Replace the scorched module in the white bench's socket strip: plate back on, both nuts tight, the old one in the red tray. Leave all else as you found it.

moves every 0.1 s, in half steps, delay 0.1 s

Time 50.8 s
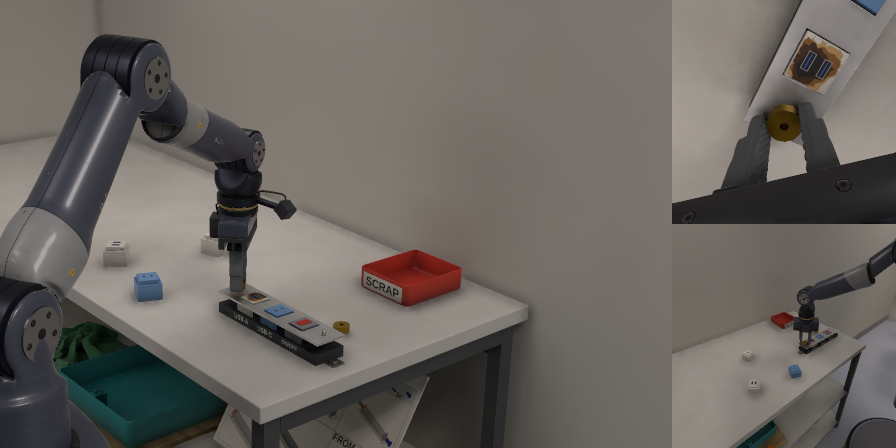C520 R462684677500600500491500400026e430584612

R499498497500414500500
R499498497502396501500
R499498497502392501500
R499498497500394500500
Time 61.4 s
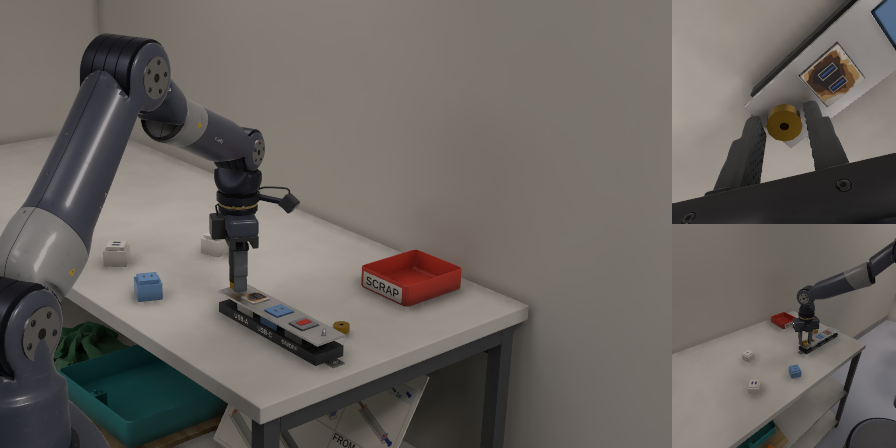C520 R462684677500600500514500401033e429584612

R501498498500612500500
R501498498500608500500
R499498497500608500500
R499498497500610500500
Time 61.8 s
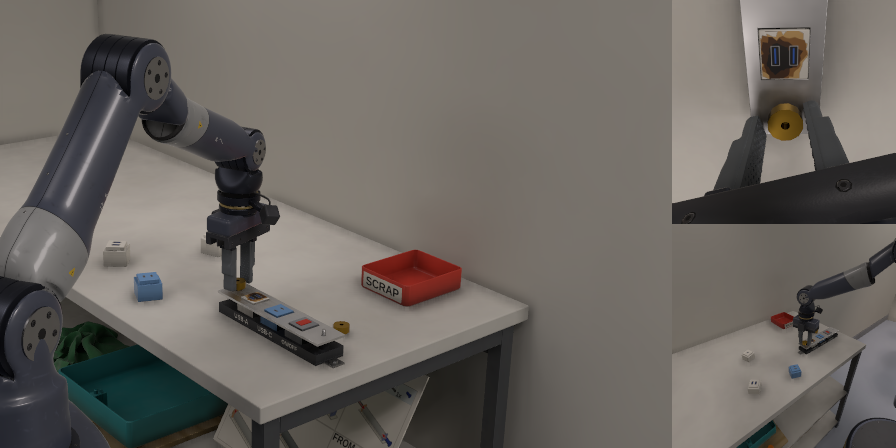C520 R462684677500600501444500417033e430584612

R499498497500610500500
R499498497498610499500
R499498497498594499466
R501498498501516498500
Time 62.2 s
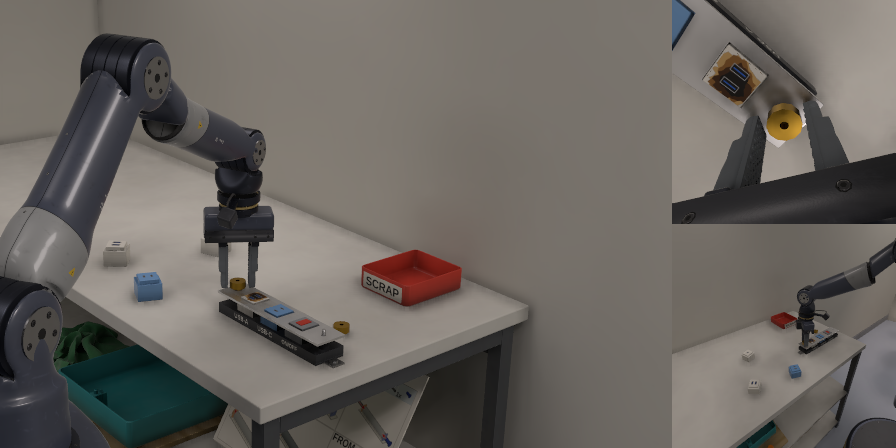C520 R462684677500600501400500496033e430584612

R501498498503436499500
R501498498500398500500
R501498498500388500500
R501498498502390501500
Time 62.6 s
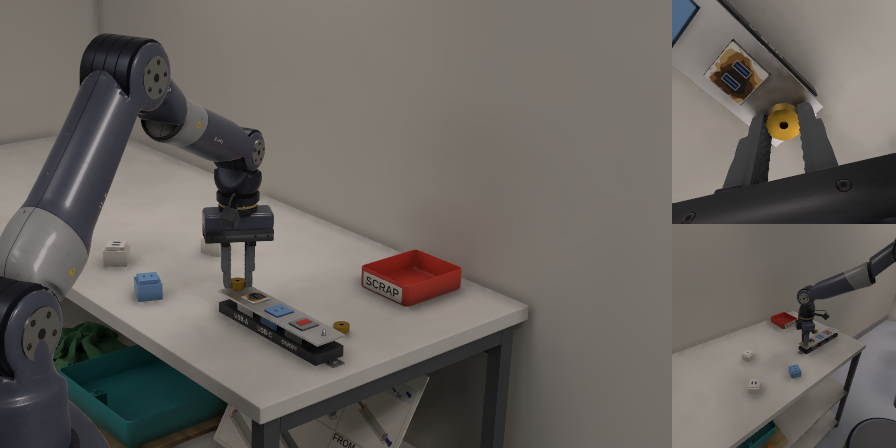C520 R462684677500600500405500470024e429584612

R501498498502388501500
R501498498502388501500
R501498498502390501500
R501498498502388501500
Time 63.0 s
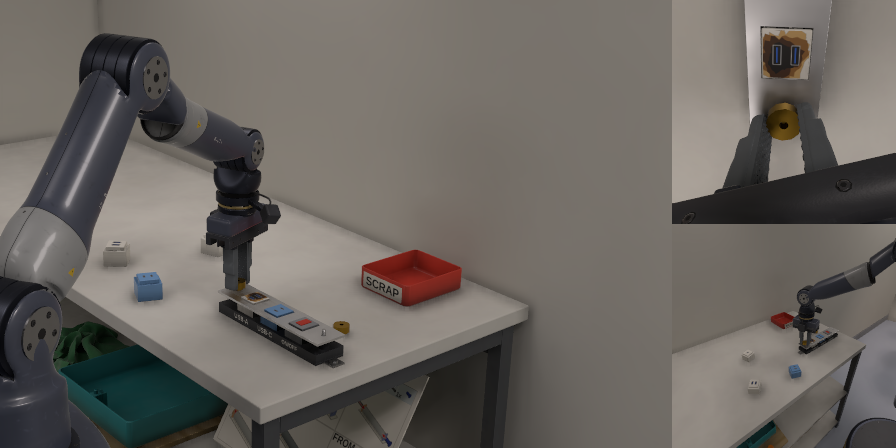C520 R462684677501600500457501410024e429584612

R501498498500388500500
R501498498500390500500
R501498498500388500500
R501498498500390500500
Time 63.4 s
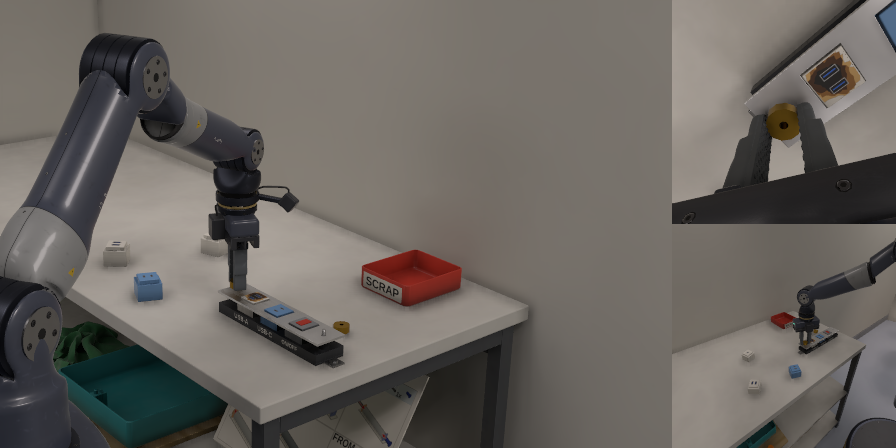C520 R462684677501600500539500408024e429584612

R501498498500392500500
R501498498499390502500
R501498498499388502500
R501498498502390501500
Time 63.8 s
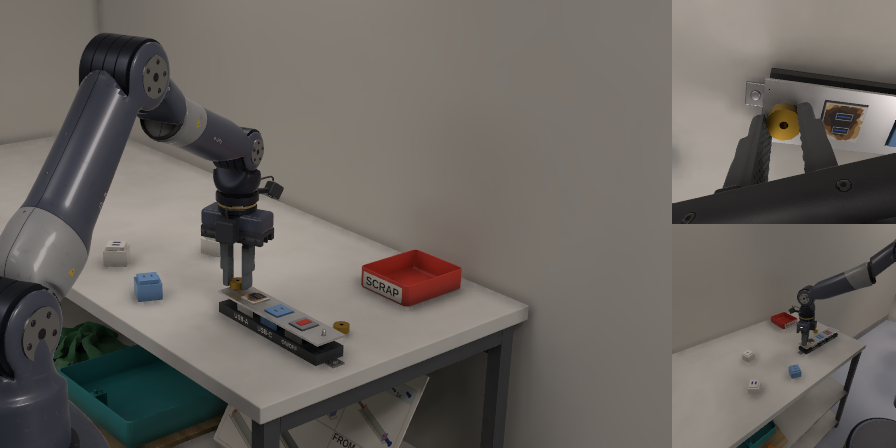C520 R462684677501600500594499467024e429584612

R501498498502390501500
R501498498502390501500
R500498500502390501500
R500498500502390501500
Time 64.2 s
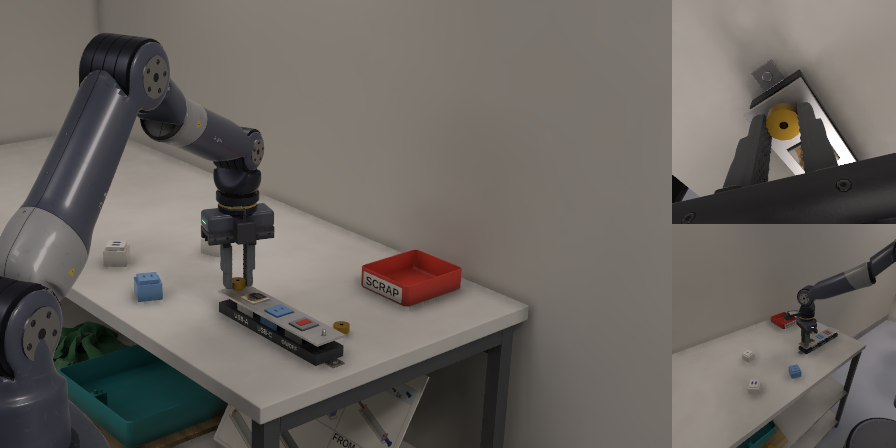C520 R462684677501600501588499548024e429583612

R500498500502390501500
R500498500502392501500
R501498498500388500500
R501498498500392500500
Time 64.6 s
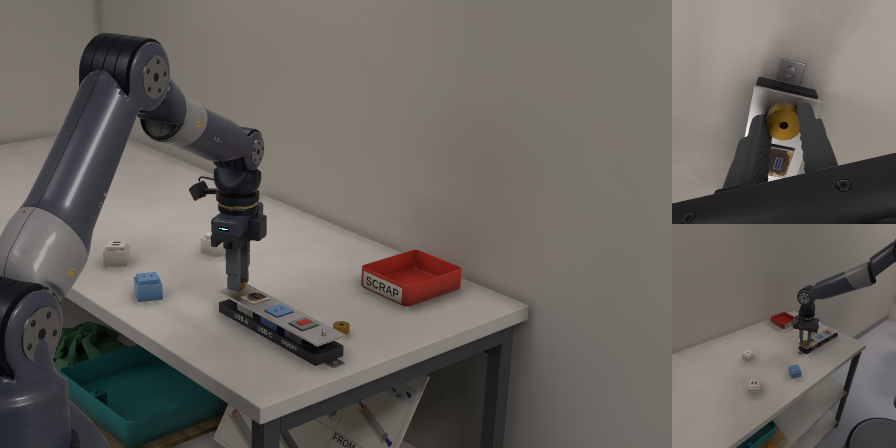C520 R462684677501600501523499597024e429583612

R501498498502390501500
R499498497500388500500
R499498497500400500500
R499498497499436502500
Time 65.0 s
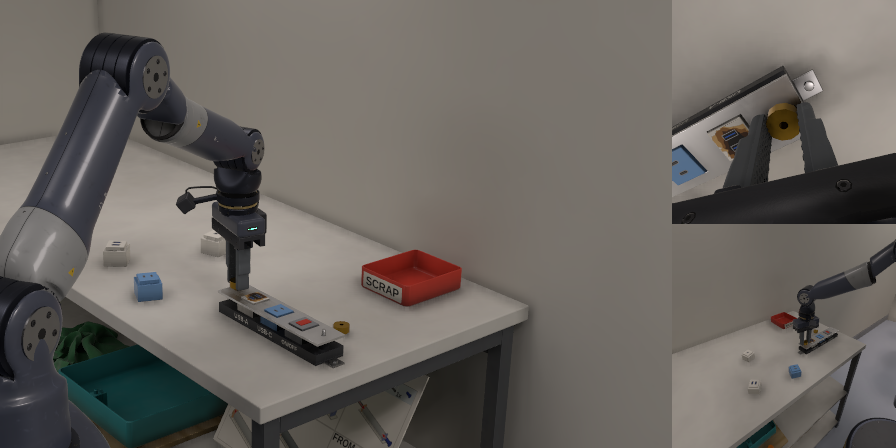C520 R462684677501600501444500583024e429583612

R499498497500478500500
R499498497500496500500
hold
R501498498500508500510
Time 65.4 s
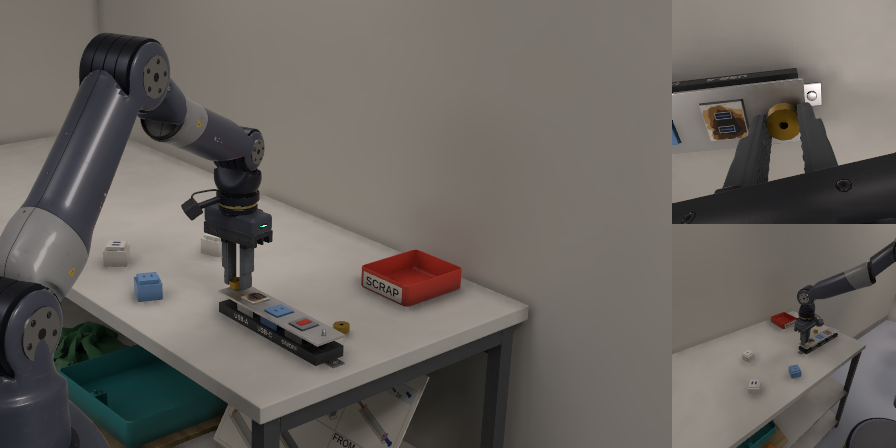C520 R462684677501600501423500564024e429584612

R501498498500546500500
R499498497500588500500
R499500497500606500500
R499498497500612500500
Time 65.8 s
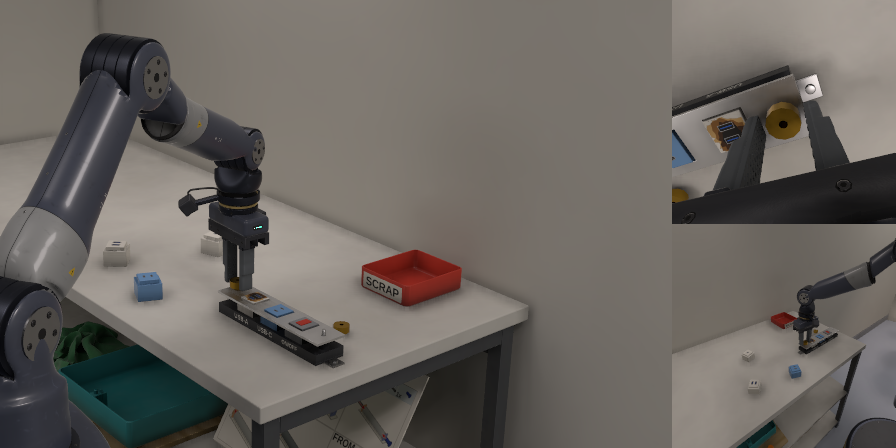C520 R462684677500600501448500586034e429584612

R499498497500610500500
R499498497500610500500
R501498498500610500500
R501498498500610500500
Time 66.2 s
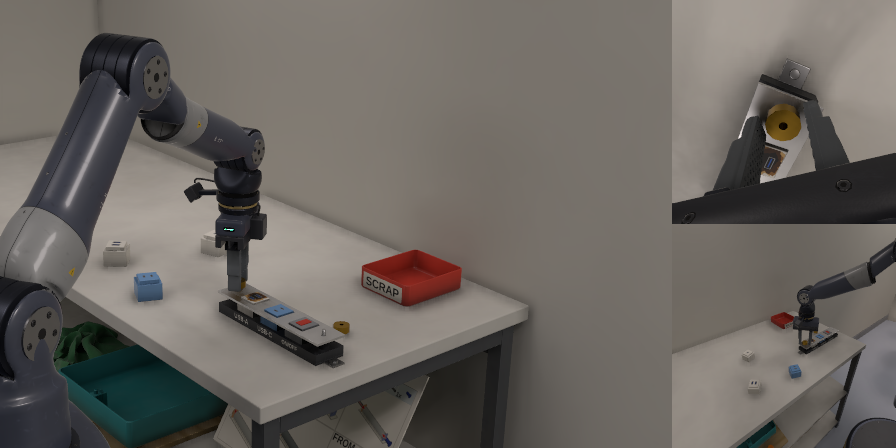C520 R462684677500600501529499596034e429584612

R499498497500610500500
R499498497498610499500
R499498497498612499500
R499498497500608500500
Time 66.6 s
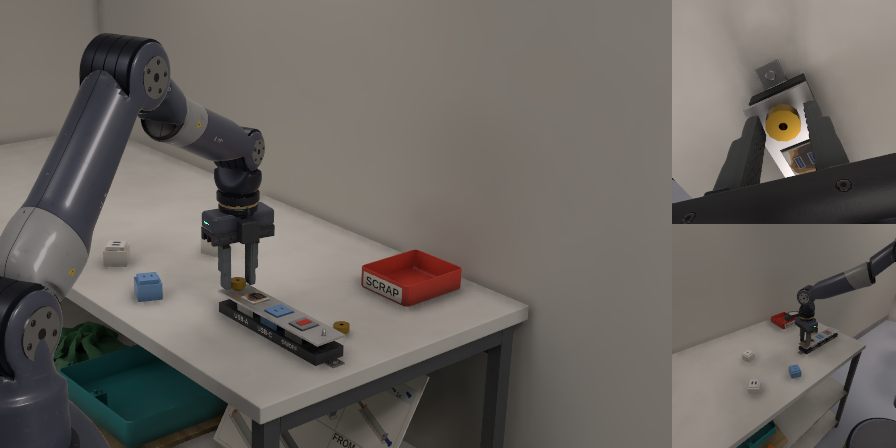C520 R462684677500600501585499552034e429584612

R500498496500610500500
R500498496500610500500
R501498498500612500500
R501498498500610500500
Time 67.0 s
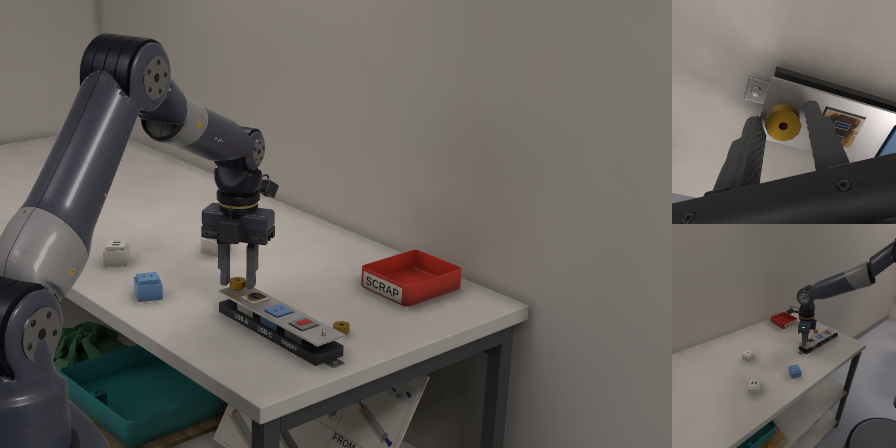C520 R462684677500600500596500472034e429584612

R499498497500612500500
R499498497501608498500
R499498497501610498500
R499498497500610500500
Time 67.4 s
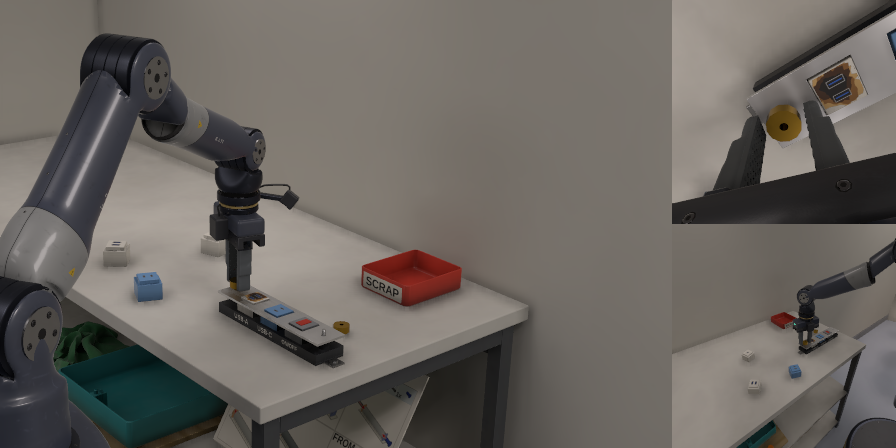C520 R462684677500600501534500406034e429584612

R499498497500610500500
R499498497500610500500
R499498497500610500500
R501498498500610500500
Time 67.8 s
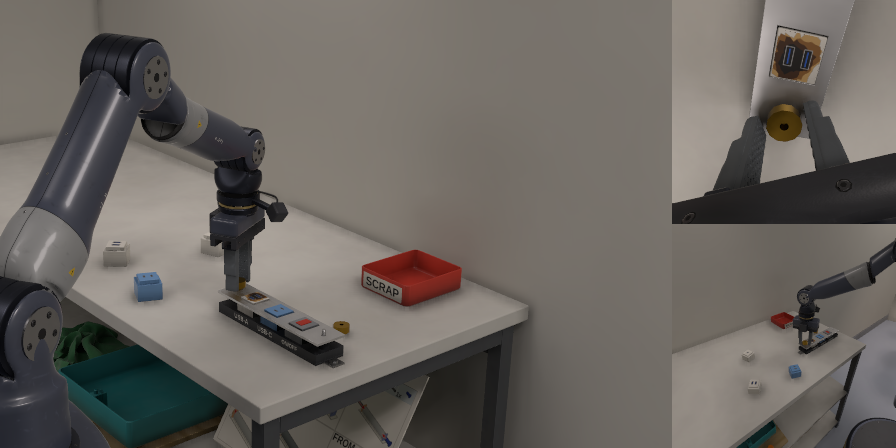C520 R462684677500600501463501407034e429584612

R501498498500612500500
R499498497500610500500
R499498497500608500500
R499498497500596500466
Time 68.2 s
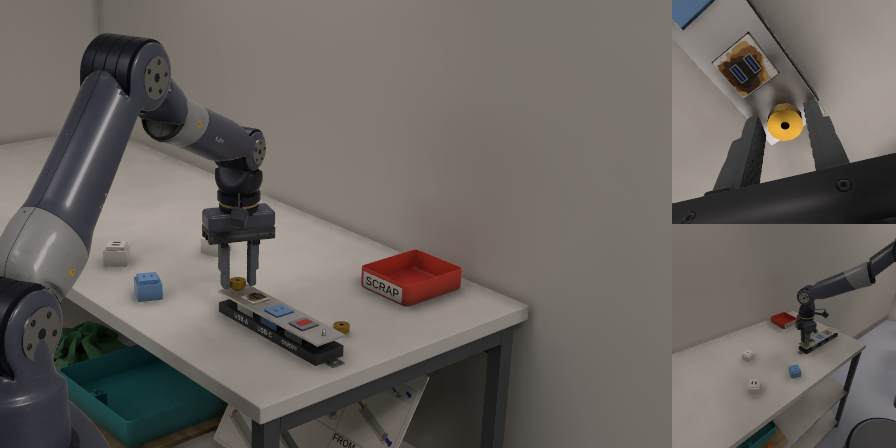C520 R462684677500600501406500465034e430584612

R499498497500516500500
R499498497500434500500
R501498498500396500500
R501498498500390500500
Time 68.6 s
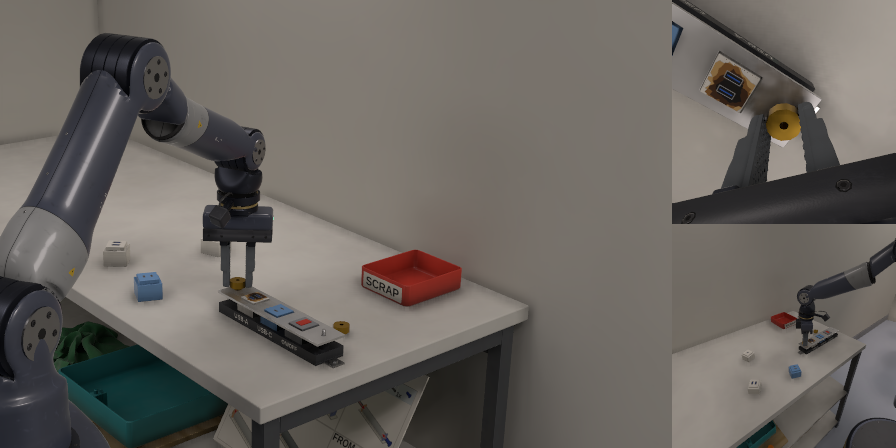C520 R462684677500600501401500490025e430584612

R501498498502390501500
R501498498502392501500
R501498498502390501500
R501498498500390500500
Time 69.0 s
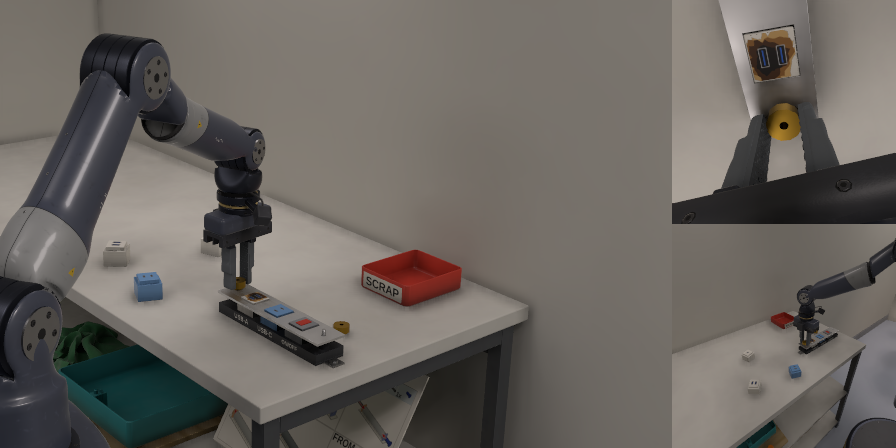C520 R462684677500600500441500420025e430584612

R501498498500388500500
R501498498502388501500
R501498498502388501500
R501498498500390500500
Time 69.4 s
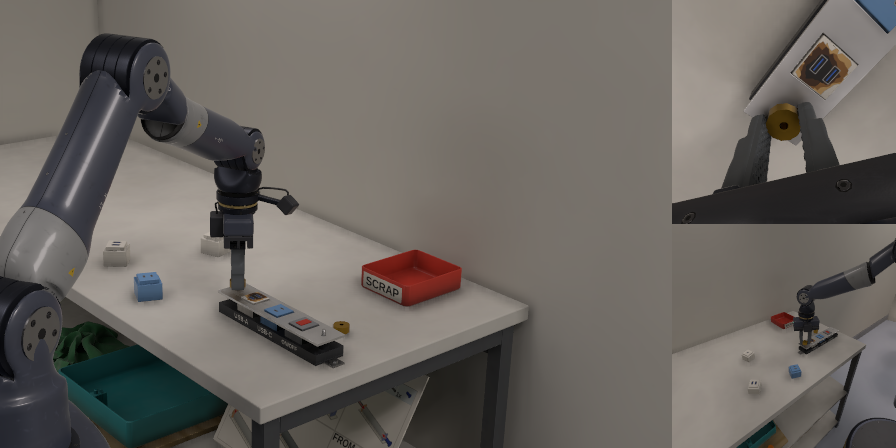C520 R462684677500600500519500402025e429584612

R501498498500390500500
R501498498502392501500
R501498498502390501500
R501498498502390501500
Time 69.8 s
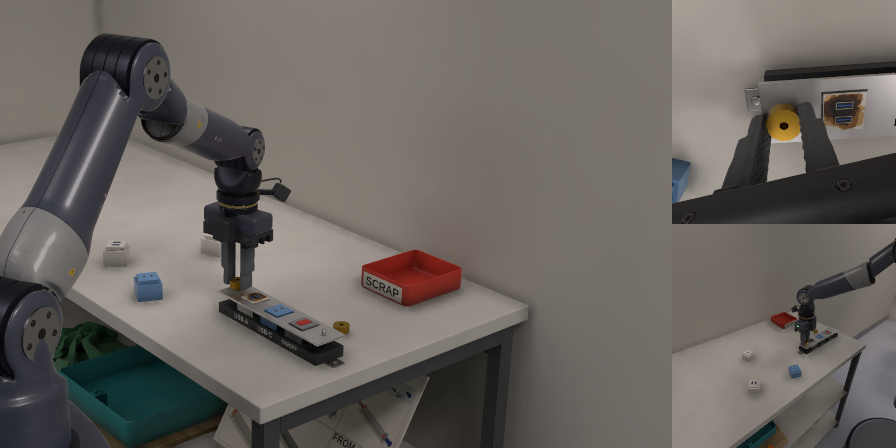C520 R462684677500600500585500448025e429584612

R499498497500390500500
R501498498500388500500
R501498498502392501500
R502498496502390501500
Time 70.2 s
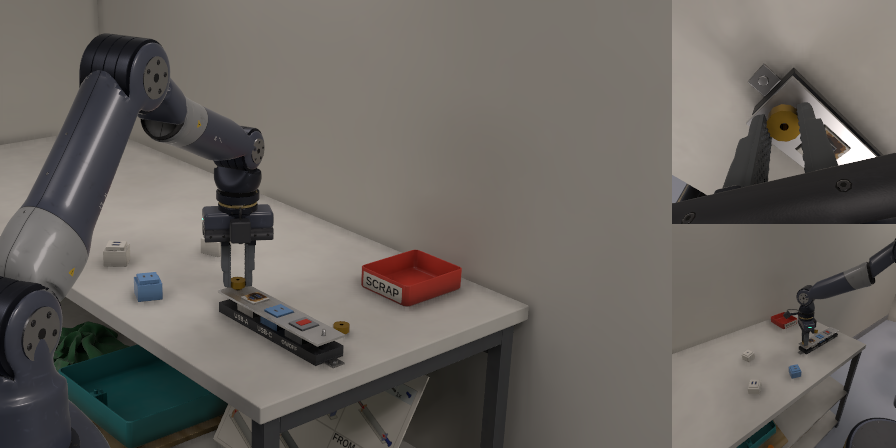C520 R462684677500600500598500519024e429584612

R502498496502388501500
R501498498502392501500
R501498498502392501500
R501498498502390501500
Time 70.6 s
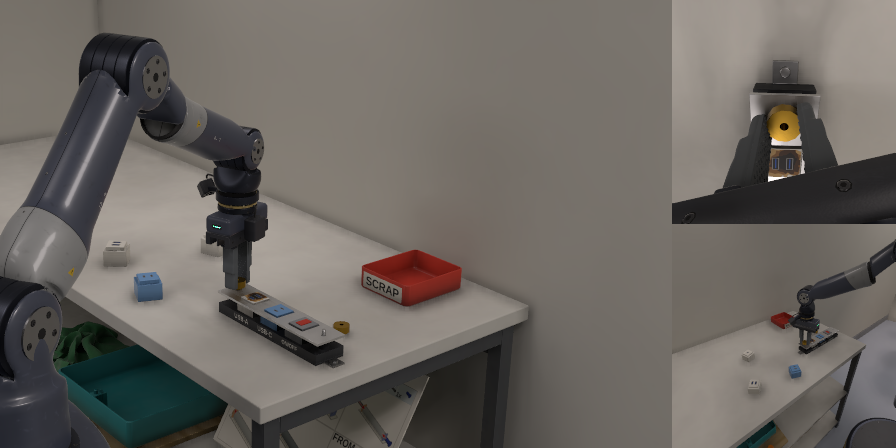C520 R462684677500600501543499590024e429583612

R501498498502388501500
R503498499502388501500
R503498499502392501500
R503498499502398501500
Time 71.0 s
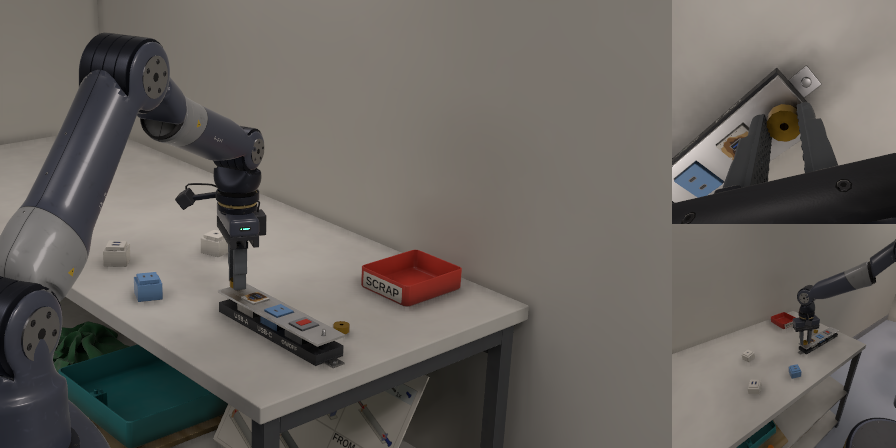C520 R462683677500600501462500593024e429583612

R503498499502438501500
R503498499502478501500
hold
hold
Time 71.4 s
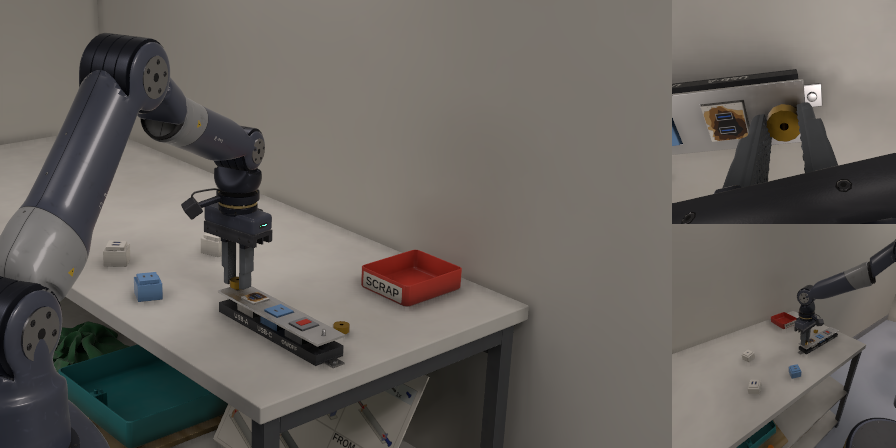C520 R462683677500600500423500564024e429584612

R501498498500500500500
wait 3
R499498497500500500500
hold
hold
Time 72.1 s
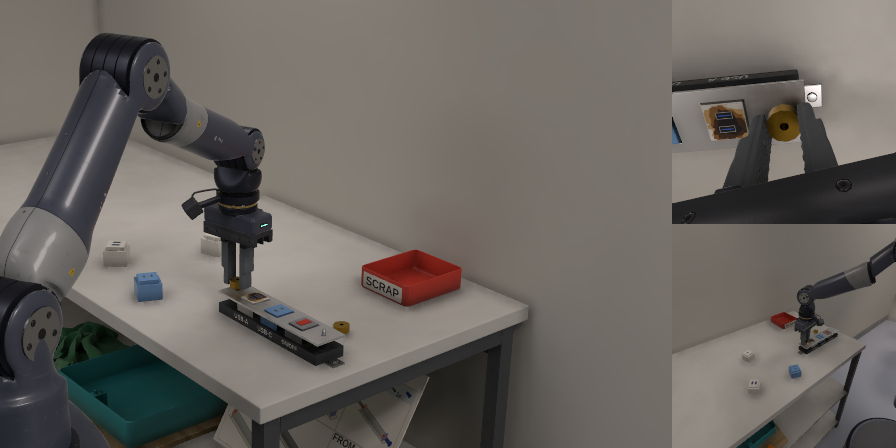C520 R462683677500600500422500563024e429584612

hold
R501498498500510500510
R501498498501550498500
R503498499501590498500
R501498498500608500500
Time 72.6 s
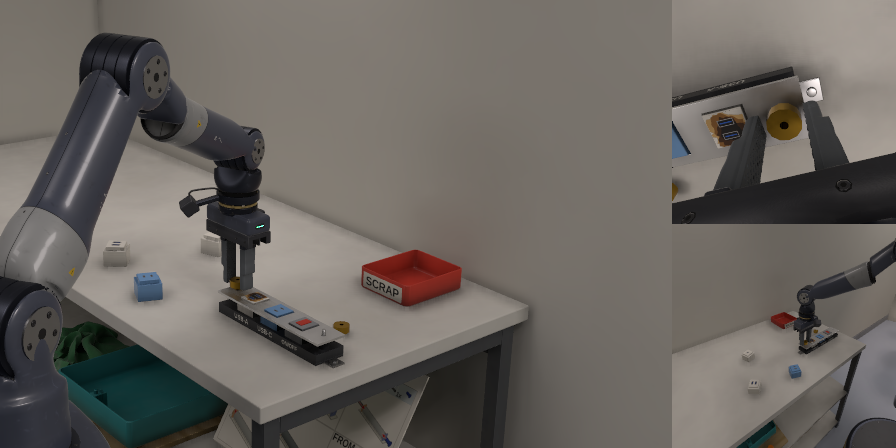C520 R462683677501600501441500580034e429583612

R499498497500608500500
R499498497500608500500
R499498497500610500500
R499500497500612500500
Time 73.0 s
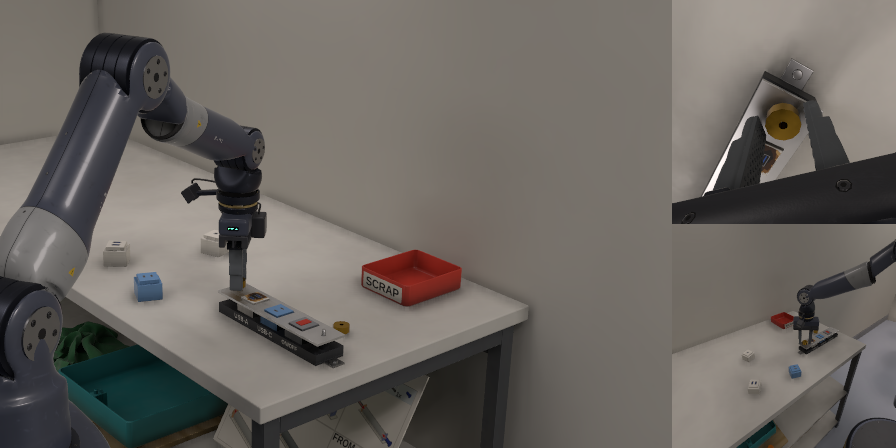C520 R462683677500600501518499598034e429583612

R499498497500612500500
R499498497500610500500
R501498498500608500500
R501498498500608500500
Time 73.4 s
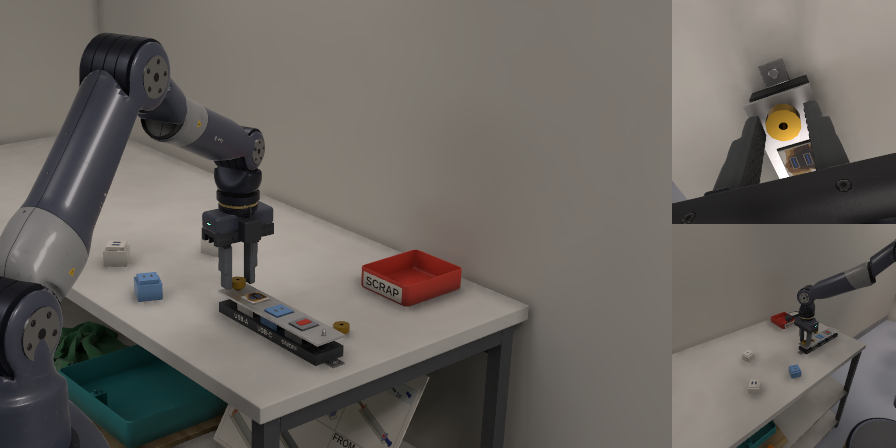C520 R462684677500600501586499551034e429583612

R499498497498608499500
R499498497498610499500
R499498497500612500500
R499498497500608500500
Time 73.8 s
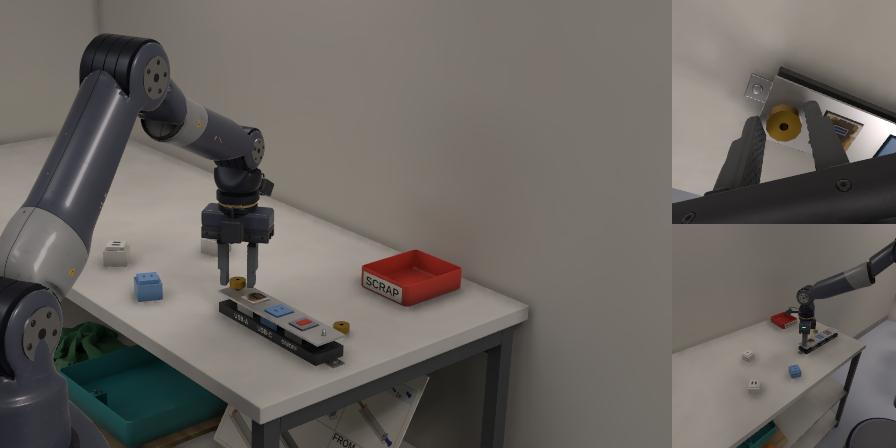C520 R462683677501600500596499472034e429584612

R499498497500610500500
R499498497500610500500
R501498498501610498500
R501498498501612498500
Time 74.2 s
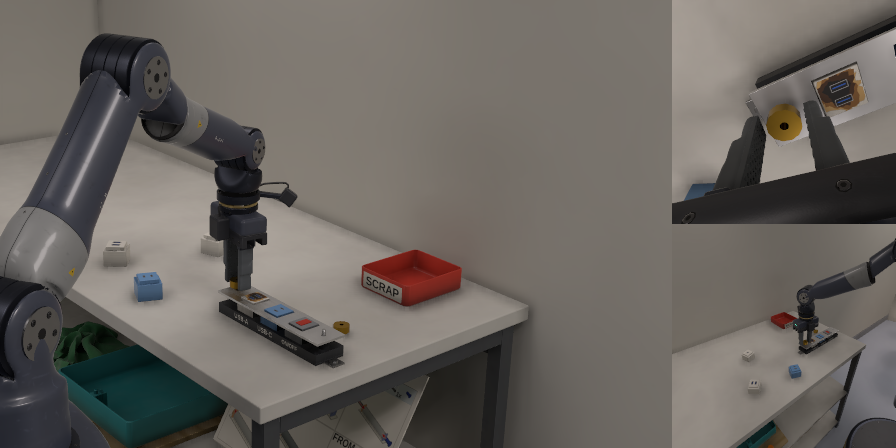C520 R462683677500600500553500415034e429584612

R499498497500612500500
R499498497500610500500
R499498497500610500500
R499498497500610500500
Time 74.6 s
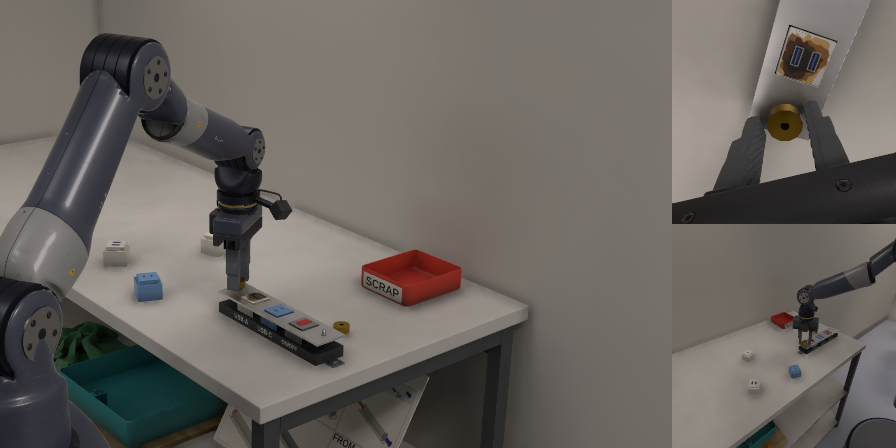C520 R462683677500600500473500404034e429584612

R499498497500610500500
R501498498500610500500
R501498498500608500500
R499498497500610500500
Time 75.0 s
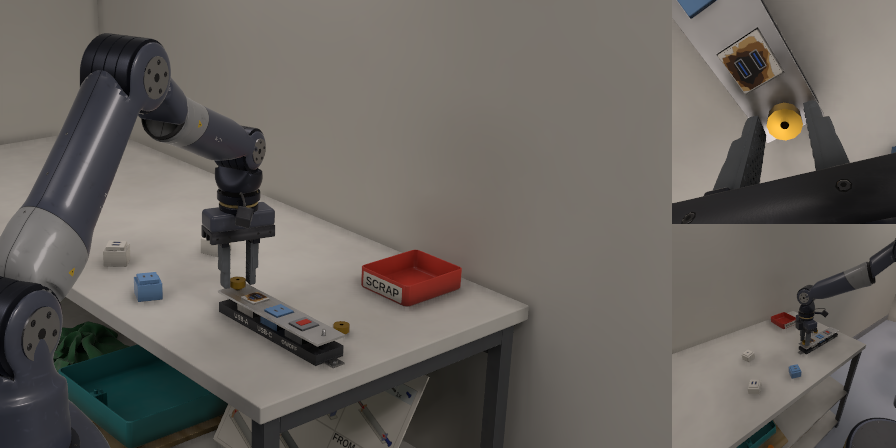C520 R462683677500600501406500465034e430584612

R499498497500594500466
R499498497500520500500
R499498497500434500500
R499498497501396498500
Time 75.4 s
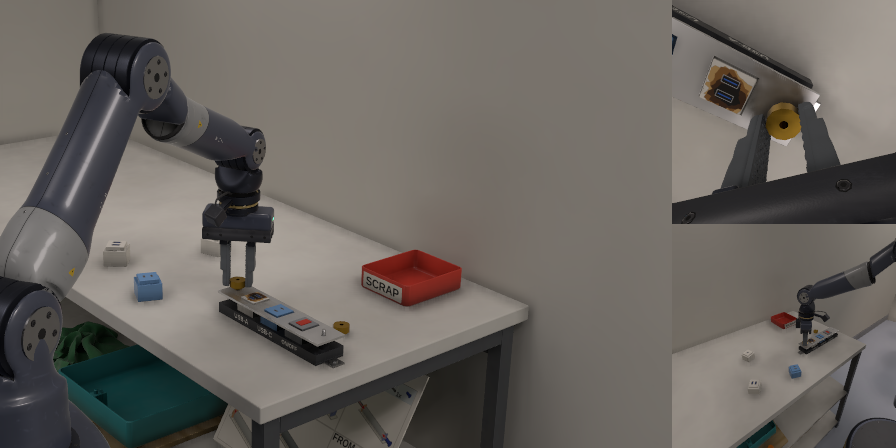C520 R462683677500600501400499508026e430584612

R502498496501388498500
R502498496500390500500
R502498496500390500500
R501498498500392500500
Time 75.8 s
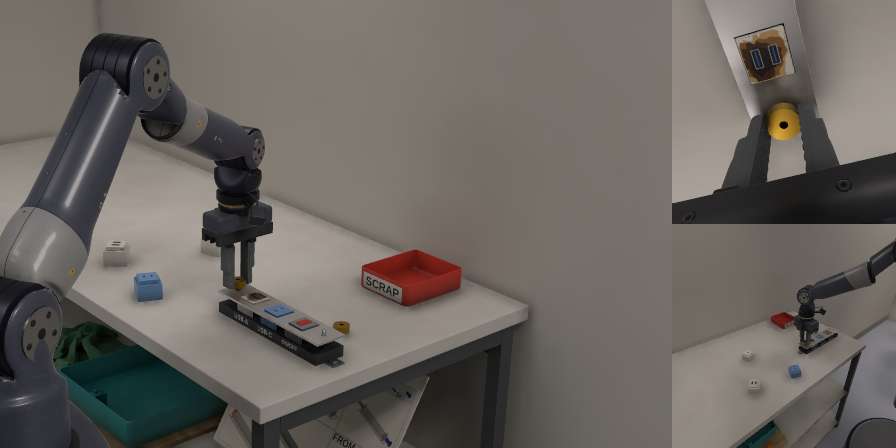C520 R462683677500600501433501426025e429584612

R501498498500390500500
R501498498502388501500
R501498498502390501500
R501498498500390500500
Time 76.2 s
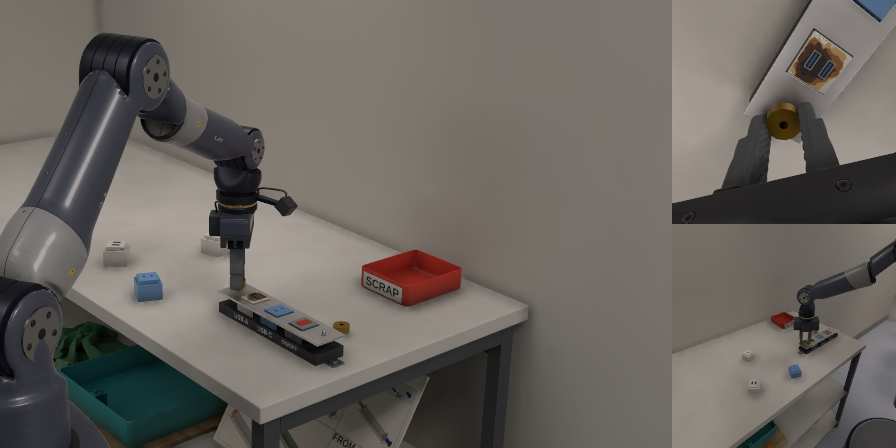C520 R462683677500600500499500400025e429583612

R503498499500392500500
R503498499502392501500
R503498499502390501500
R501498498501388498500
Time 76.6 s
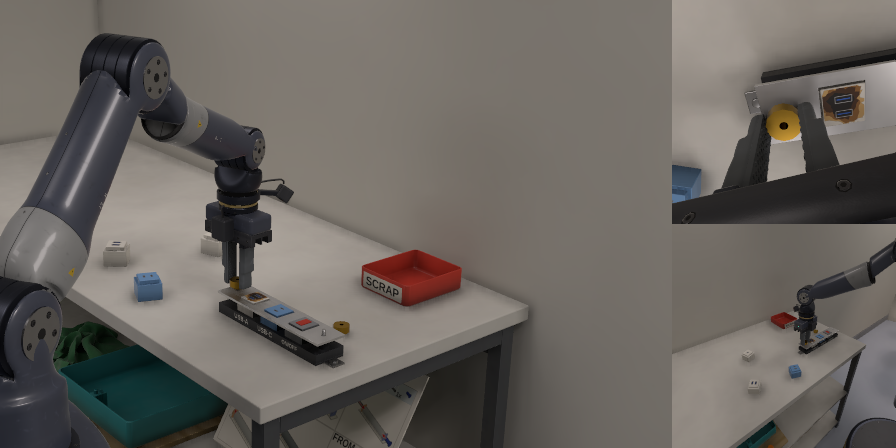C520 R462683677500600500579500439025e429584612

R499498497501388498500
R501498498500390500500
R501498498500390500500
R501498498502390501500
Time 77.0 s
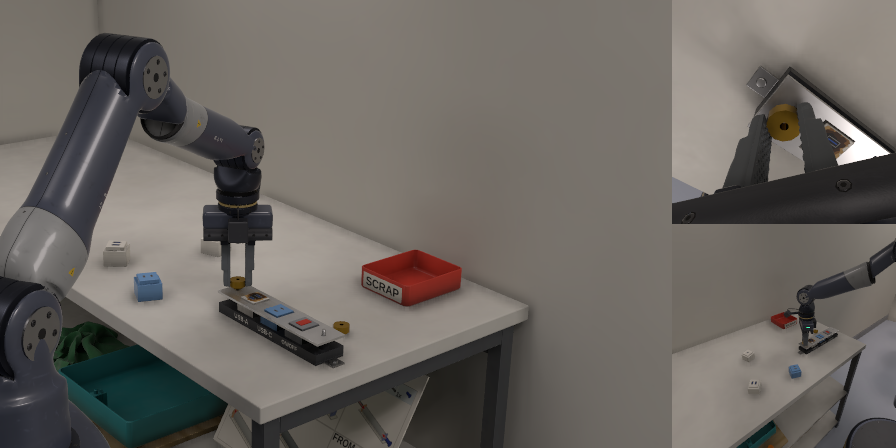C520 R462683677501600500598499518024e429584612

R501498498502388501500
R501496498502392501500
R501496498502390501500
R501496498502388501500
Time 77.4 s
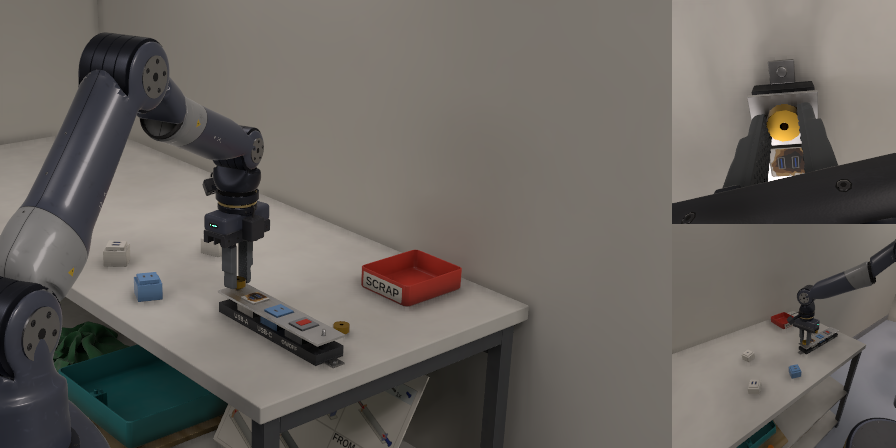C520 R462683677501600501553499585024e429583612

R501494498500390500500
R501496498500390500500
R501496498502390501500
R501496498502392501500
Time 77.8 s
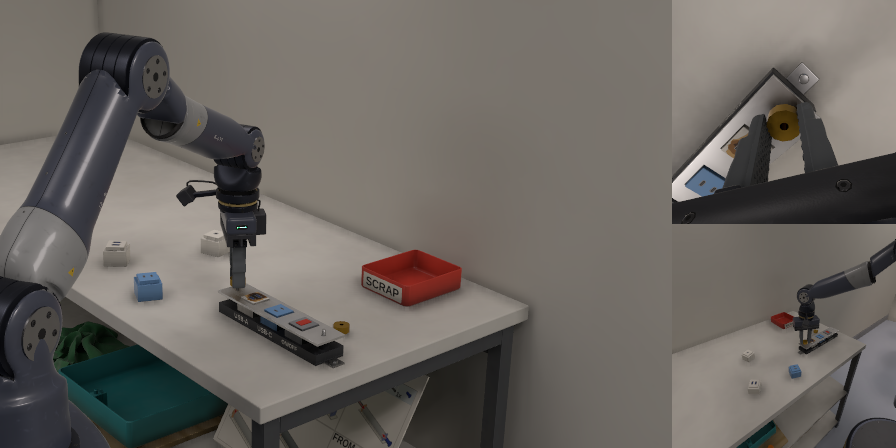C520 R462683677500600500472500596024e429583612

R501496498503398499500
R501498498501436498500
R501498498500478500500
hold
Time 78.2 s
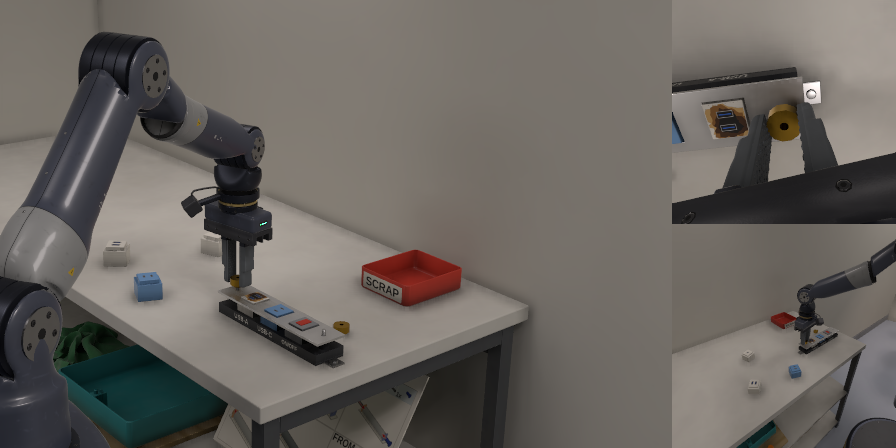C520 R462683677500600501424500565024e429583612

hold
R501484498
R500470500501506498500
R490472510501528498500
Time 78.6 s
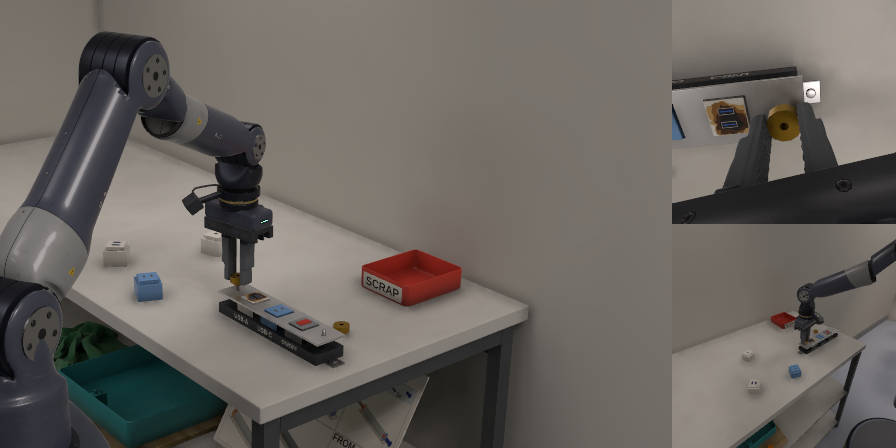C520 R462682677500600501423500564024e429583611

R479488521500554500500
R476498530500570500500
R474504531500578500500
R474504531500580500500
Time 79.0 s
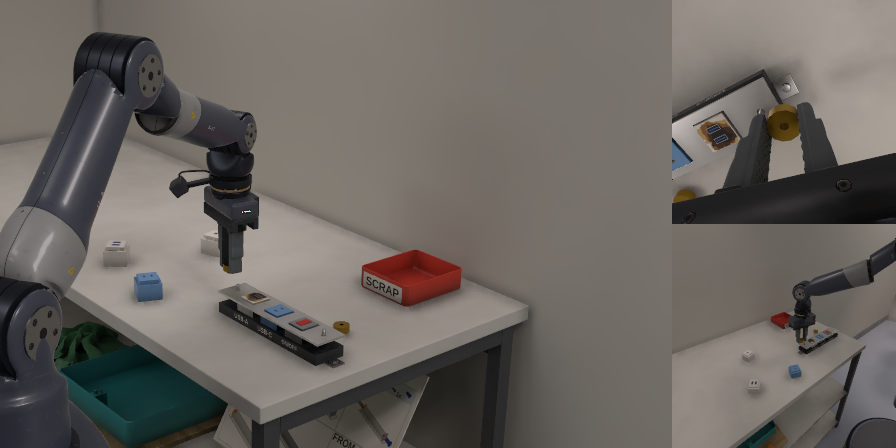C520 R458679683501600501456500590024e427583613

R473504533500582500500
R473508533500580500500
R474512531500580500500
R475524529502574501500
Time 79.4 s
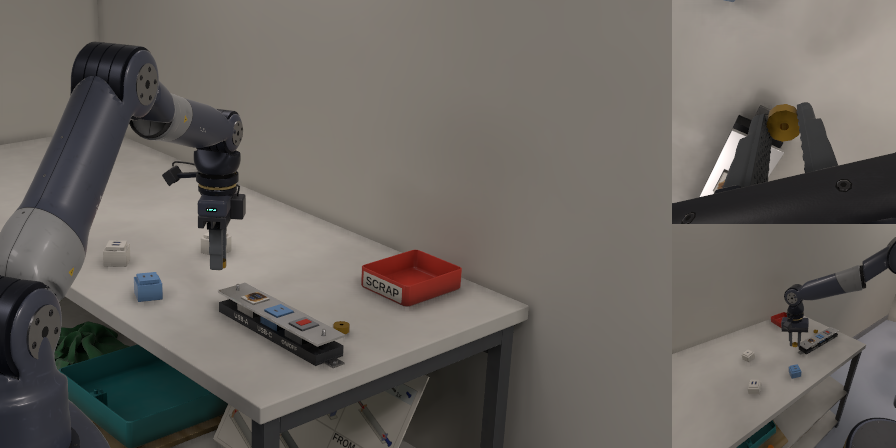C520 R452680691501600500517500599024e425587618

R479536525502564501500
R488544514500540500500
R496548503
R499536497
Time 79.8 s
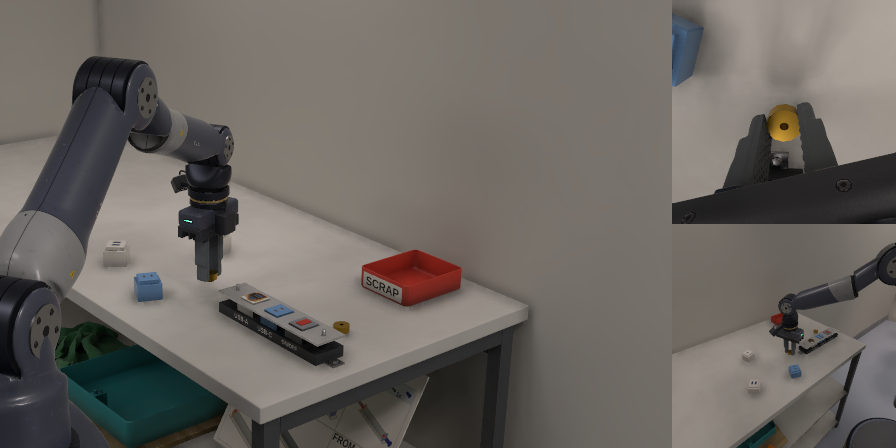C520 R448689695500600500552499585024e424593623

R499524497
R499510497
hold
hold
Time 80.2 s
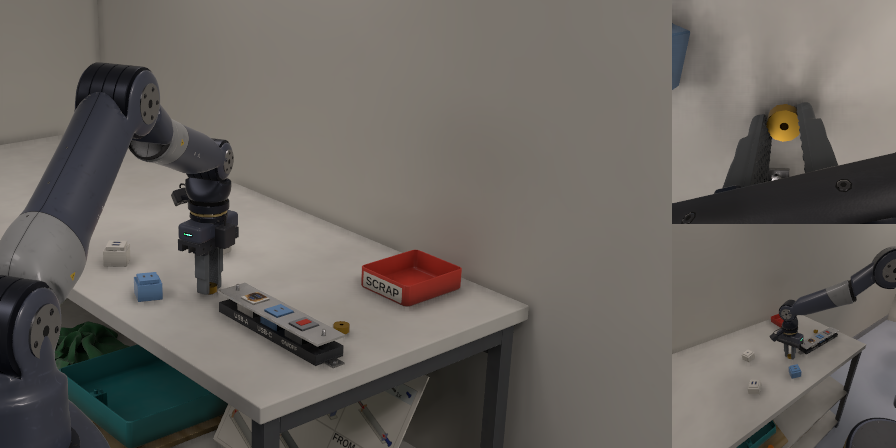C520 R448694695500600501552499585024e424596625

R499500497500500500514
hold
hold
hold
R501486498
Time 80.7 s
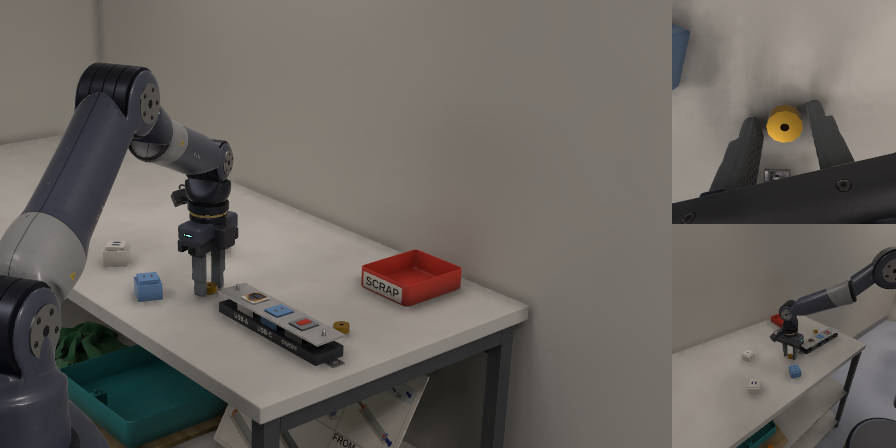C520 R448694695500600501552499585038e424596625

R502468496
R512452482500504500530
R532444458500510500500
R553454433500516500500
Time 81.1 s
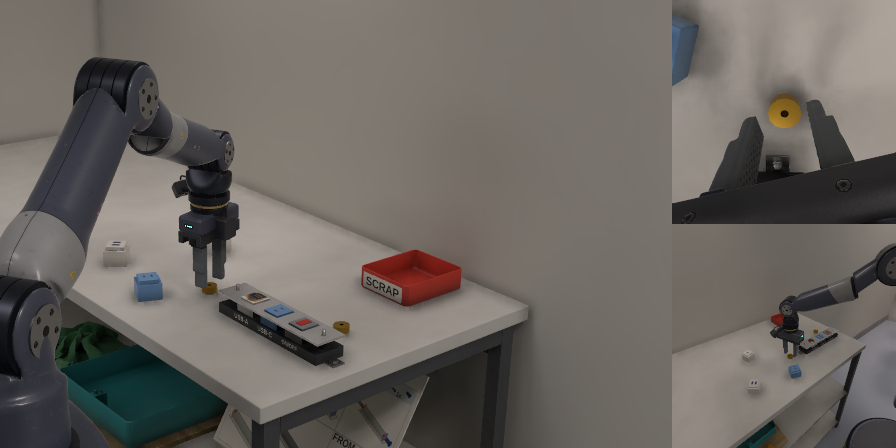C520 R449688694500600501553499585042e424593623

R566474413500520500500
R574488404500522500500
R577492401500522500500
R575496406500522500500
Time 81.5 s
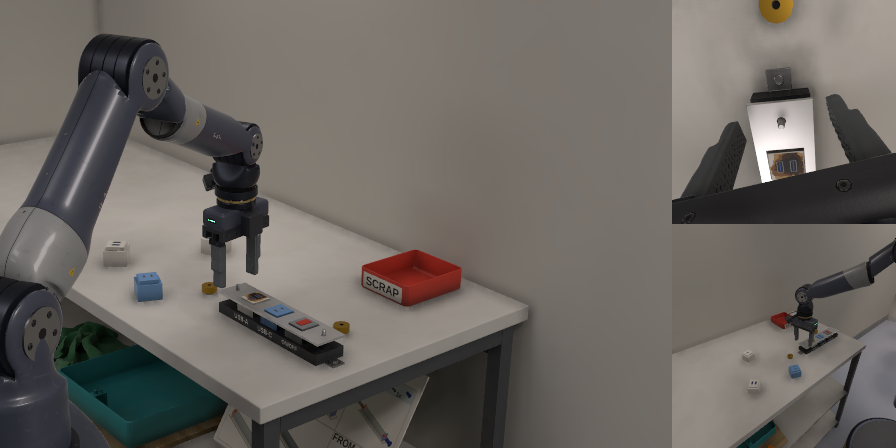C520 R463682677500600501565499576068e430583611

R561498422500518500500
R547504439498514499500
R533510457498510499500
R516518475500506500500
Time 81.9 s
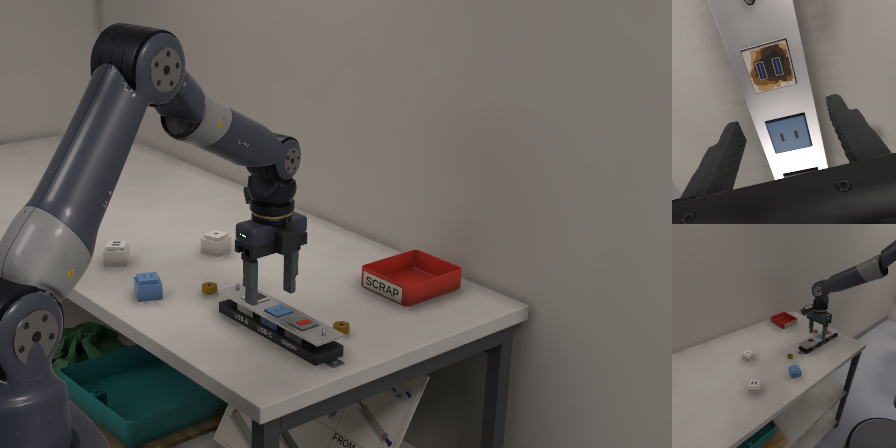C520 R477682659500600501575499566068e436579602

R508522486
R503518495
hold
hold
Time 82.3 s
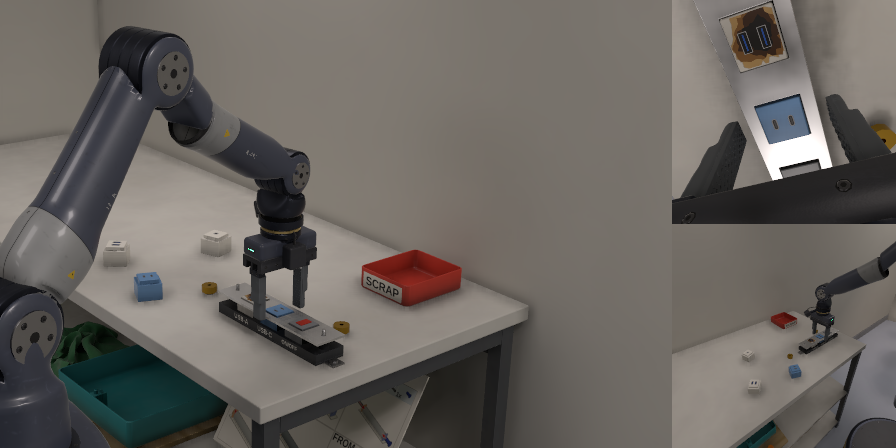C520 R480686656500600501577499564068e438580602

hold
hold
R496498498499500497460
R496498498499500497460
R499498497500500500460
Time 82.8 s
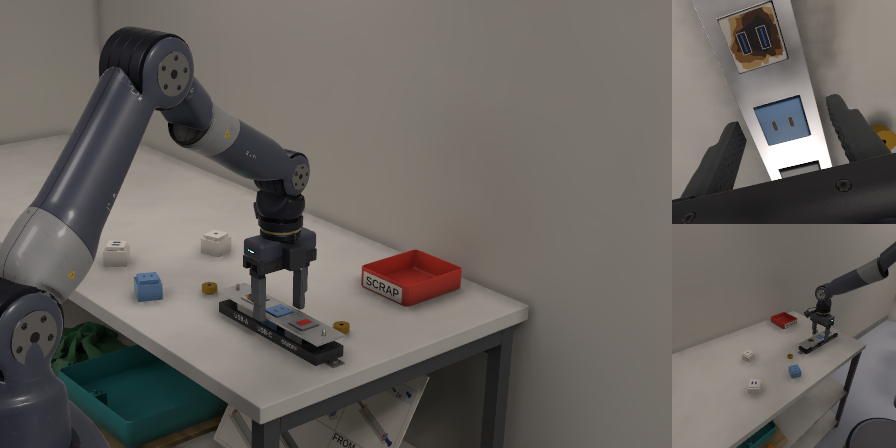C520 R479687656501600500577499564066e438580602

R501498498500500500460
R501498498500500500490
R499498497502500501490
R499496497502500501490
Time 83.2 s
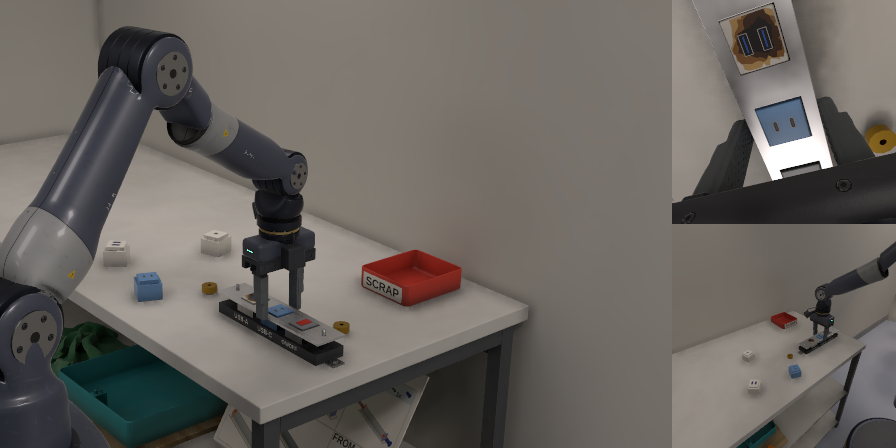C520 R479687656501600500577499564055e438580602

R499492497500500500500
R501484498
R499478497
R496476495
